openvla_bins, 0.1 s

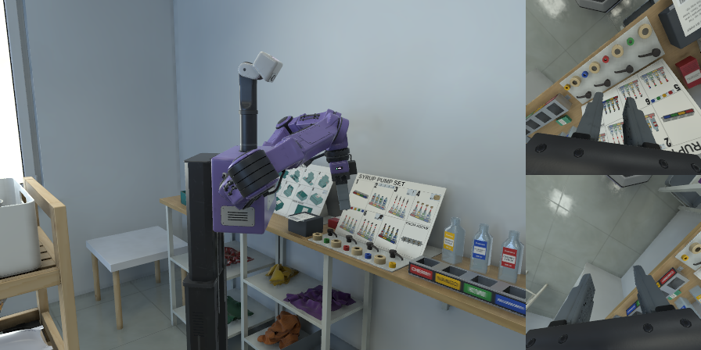R 231 77 1135, 17 97 16, 16 -19 97, 56. L 300 -8 1582, 17 97 16, 15 -18 97, 30. Base. Camera 602, 0 -98 -19

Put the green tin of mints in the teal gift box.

128 128 128 128 128 128 152 128 128 128 128 128 128 81 128 128 141
